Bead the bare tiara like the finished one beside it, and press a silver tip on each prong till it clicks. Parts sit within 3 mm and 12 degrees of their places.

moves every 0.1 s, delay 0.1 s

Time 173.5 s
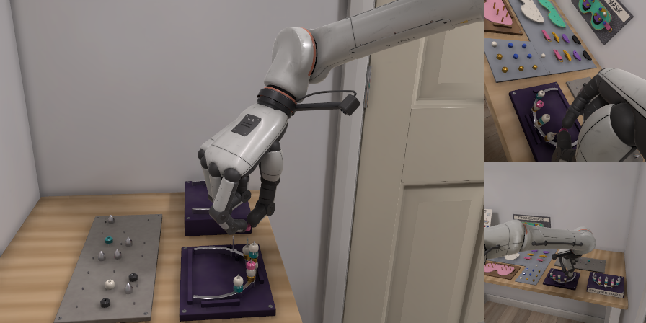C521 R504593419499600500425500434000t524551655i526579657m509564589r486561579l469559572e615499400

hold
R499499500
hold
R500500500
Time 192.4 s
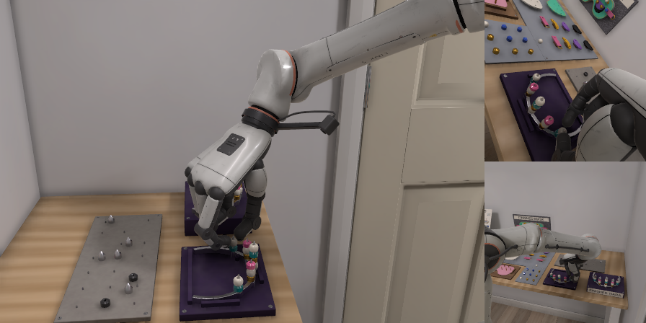C521 R499602423500600500425500434004t524548655i526583657m509564589r485561580l469559573e606501404

R498488498500502500500m500497507r501498508l501498507
R494490495500506500500i500500499m500498505l500500505
R490494492500511500500m500500503r500500506l501500504
R487496490500515500500m500500503l501500502
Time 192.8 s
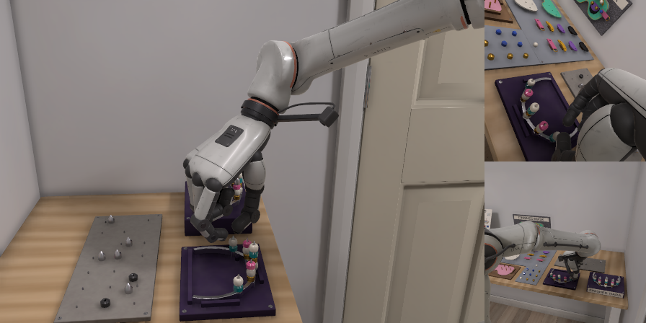C521 R497598423500600500423500437002t524549655i525584657m509560600r486557589l469556580e607500403

R484498488500517500500m500501503r499500503l501500502
R483499487500518501500l500500502
R482500487500518501500m500501502l500499502
R482500487500518501500m500501502r500500501
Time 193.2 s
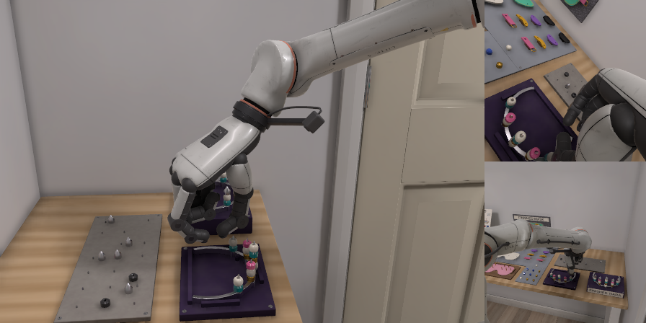C521 R491598418501600500410501457002t524549655i525585657m509560603r486557593l470557583e609500401

R482501487501519501500
R483501487501519502500
R482502487501518502500
R483502488500517501500
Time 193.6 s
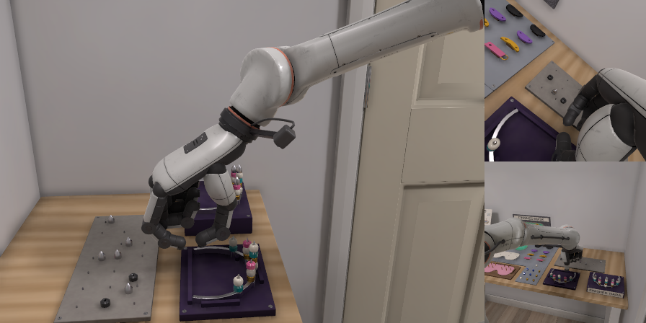C521 R483598412501600500401501485002t524549655i525585657m509561605r486557594l469556584e609500398

R483502488500517501500
R483503488501517501500
R482503487501518501500
R482504487501518501500
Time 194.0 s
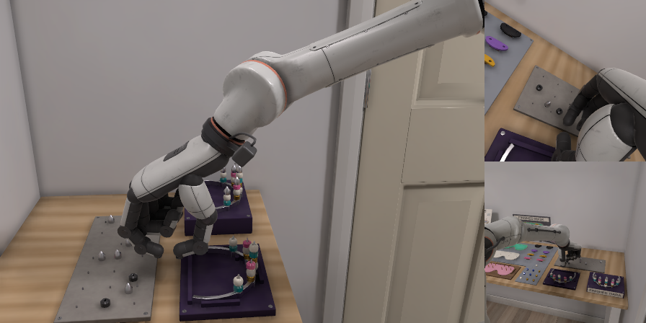C521 R475600407501600499401501511002t524549655i525585657m509561605r486557594l469556584e605500396

R482504488500518501500
R484506488500517501500
R486506490501515501500
R490506493501510501500
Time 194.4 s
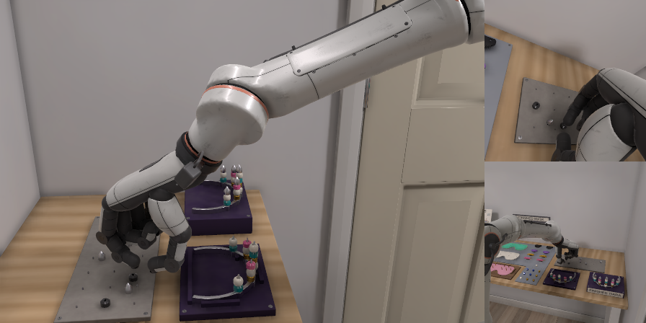C521 R467602402500600499407501537002t524549655i525585657m509561605r486557594l469556584e597503394

R494505497501505500500
R498502499500502500500
hold
hold
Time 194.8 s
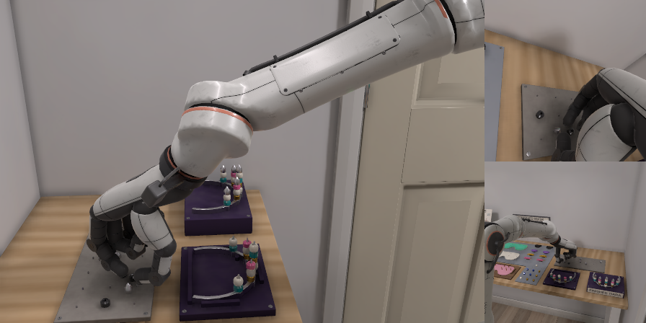C521 R463605400500600500411500546002t524549655i525585657m509561605r486557594l469556584e593504392

hold
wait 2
R502499500
hold
hold
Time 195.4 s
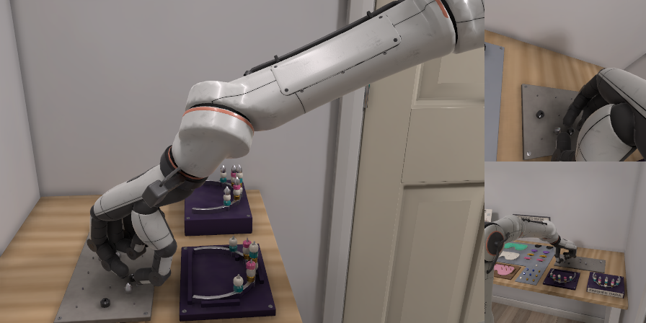C521 R464605400500600500411500546002t524549655i525585657m509561605r486557594l469556584e593504392

R497504500
R494509500
R495509500
R498506501t500503500i500497500
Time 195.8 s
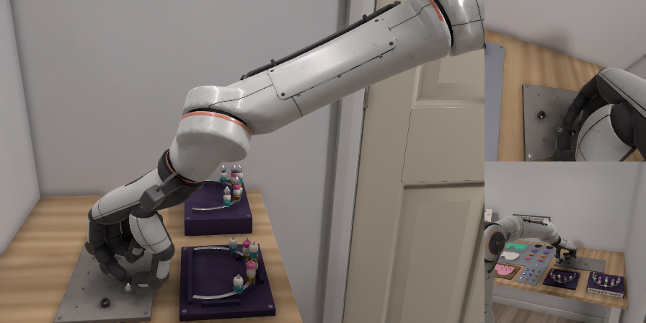C521 R463606400500600500411500546002t524549655i525585657m509561605r486557594l469556584e591505392

Rt500505500i501495500
R501501500
Rt500504500i501495500
Rt500504500i500495500
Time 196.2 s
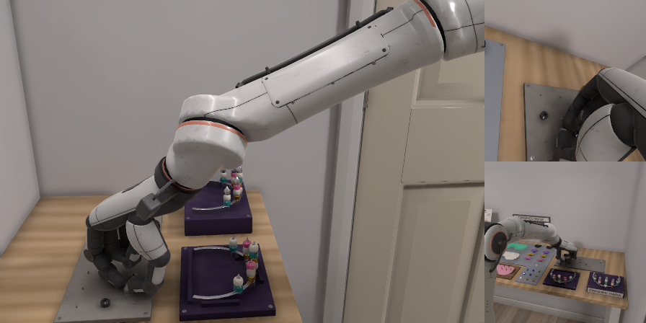C521 R462609400500600500411500546000t524553655i526581657m509561605r486557594l469556584e590506392

Rt500500499i500499499
Rt501503497i501497497m500501498r500500498l501500499
Rt501506496i501494496m500499495r500500496l501501496
Rt501507496m500500495r500500496
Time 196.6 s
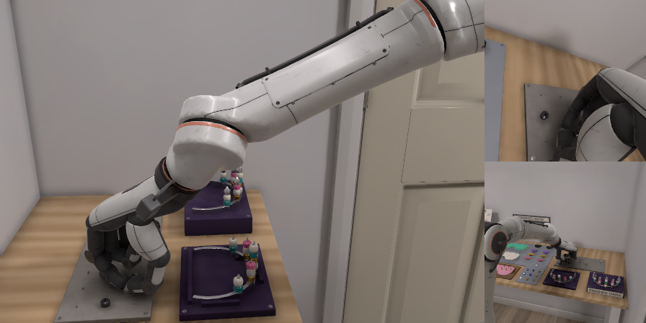C521 R462609400500600500411500546000t524553655i526580657m509561605r486557594l470555584e590506392

R501498501i501493497m500500495r500500496l501501496
R501492500m500500495r500500496l501501497
R503485500m500500496r500500496l501501497
R512480499m500500496r500501496l500501497
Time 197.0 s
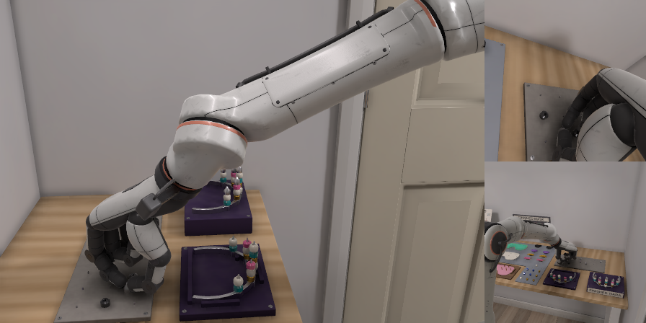C521 R462608400500600500411500546000t524554655i526580657m509561598r486557588l470557579e590505392

R524478499m500500496r500501496l500501497
R537480498
R547482498m500501496r500501496l500501497
R551486497
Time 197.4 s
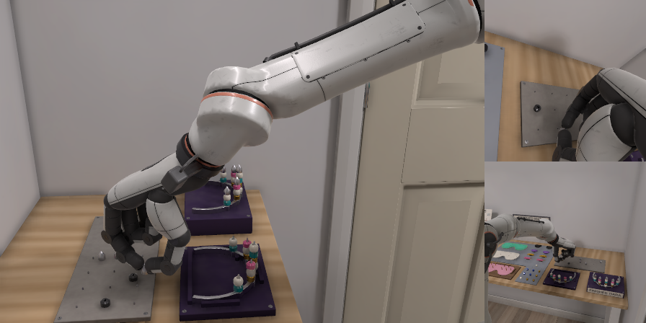C521 R471599399499600500411500546000t524554655i526580657m509561593r486558584l470558575e602501392

R552489497501500499500
R550493498m500502498r499502498l500501499
R547496498
R533501498
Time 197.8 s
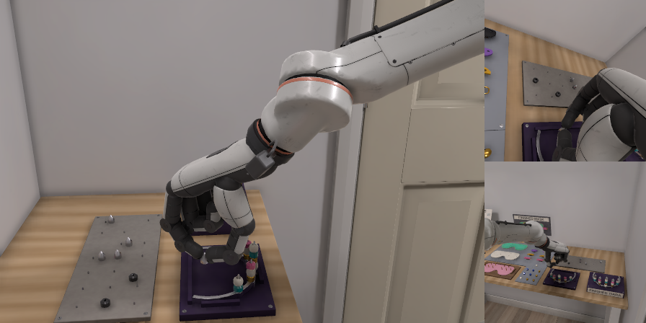C521 R493594398498600501411498546000t524554655i526580657m509563590r486559581l469559573e624498393

R520505499
R509504500
hold
hold
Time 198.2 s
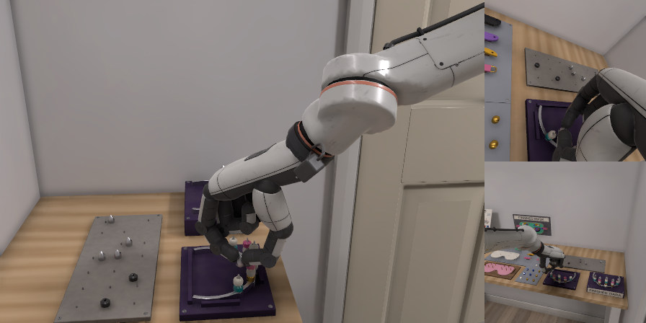C521 R503595397499600501411499546000t524554655i526580657m509564589r486560580l469560573e634498394

R500500500
hold
hold
R500500500
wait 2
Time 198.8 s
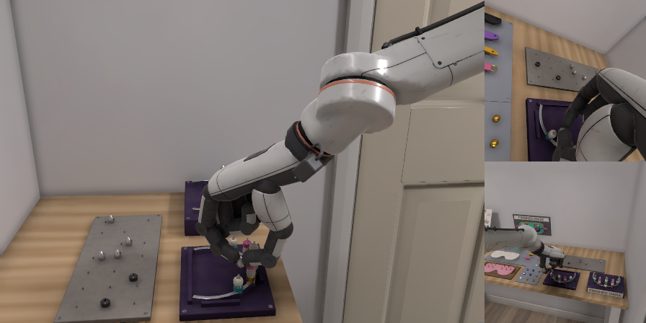C521 R503595397500600501411500546000t524554655i526580657m509564589r486560580l469560573e633498394

hold
R499501500
R497502499
R497503498
R499504499
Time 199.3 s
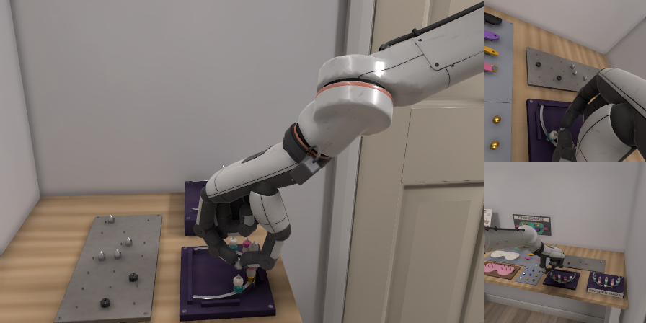C521 R502596397500600501411500546000t524554655i526580657m509564589r486560580l469560573e632498394

R500505500
R501505501
R501504500
R500504500
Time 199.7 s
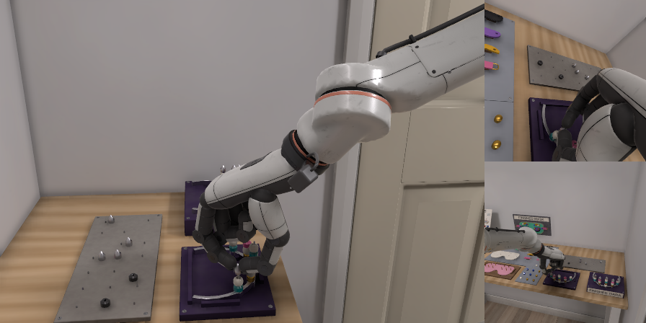C521 R502598397500600501411500546000t524554655i526580657m509564589r486560580l469560573e631498394

R500504500
R500499500
hold
R500497500
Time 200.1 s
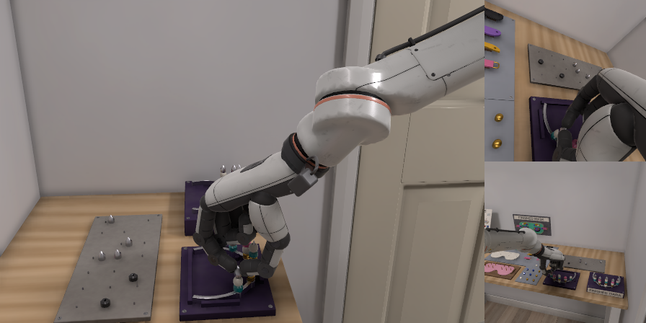C521 R502598397500600501411500546000t524553654i526579657m509564589r486560580l469560573e631498394

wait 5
R501500501
R501501501
R501501500
R501502500
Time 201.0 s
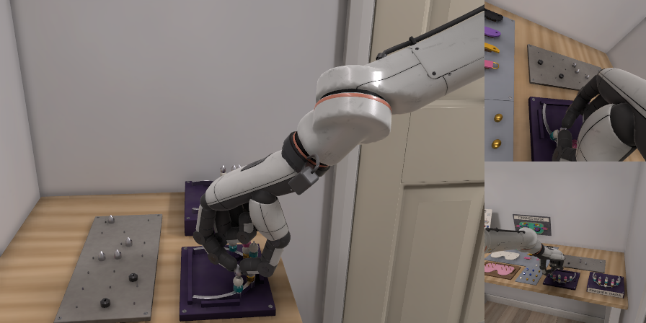C521 R502599397500600501411500546000t524553654i526579657m509564589r486560580l469560573e631498394

R500502500
hold
hold
hold
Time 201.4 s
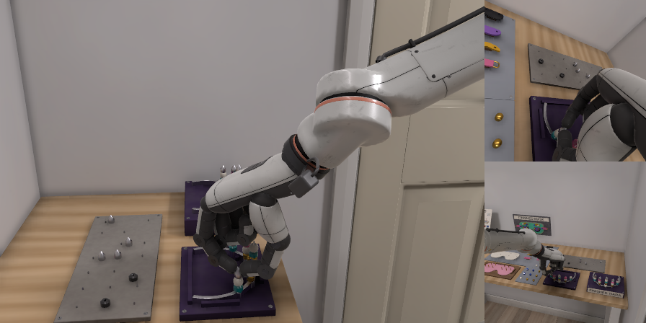C521 R502599397500600501411500546000t524553654i526579657m509564589r486560580l469560573e631498394

Rt501504499i501496498
R501498500t500501500i500499500
R500497500t500499500i500501500
R500495500t500498500i500502500
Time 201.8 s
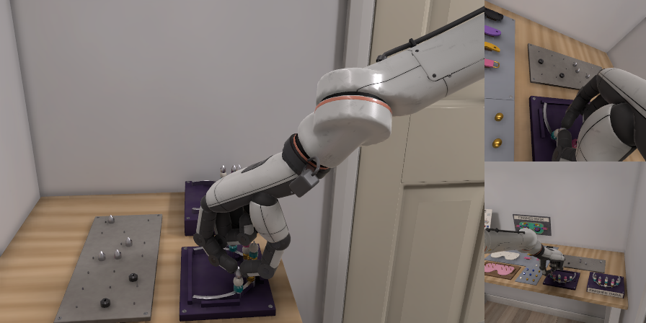C521 R503599397500600501411500546000t524553655i526579657m509564589r486560580l469560573e631498394

R500495500t500497500i500503500
R500496500t500503500i500497500m499498517r500497514l501495512
Rt500506500i500495500
Rl501497510
